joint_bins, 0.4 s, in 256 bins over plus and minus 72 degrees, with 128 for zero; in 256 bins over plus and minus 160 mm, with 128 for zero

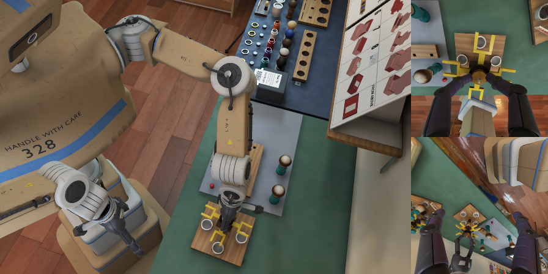R joints 114 0 -109 107 -54 10 34, 325 1 273, 6 21 -98, -97 25 0, 126, tips 0 -74 146, 0 74 147. L joints 99 20 -127 79 -58 14 -87, 450 243 154, 0 -1 -100, 54 -84 1, 22, tips 0 19 146, 0 -20 146. Torso joints 618. Base. Camera 661 -63 1151, -39 38 -84, 66 75 2

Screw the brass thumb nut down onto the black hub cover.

128 128 128 128 128 128 128 255 128 128 128 128 128 128 127 128 130 128 126 127 116 13 128 128 128 128 128 128 128 128 128 128
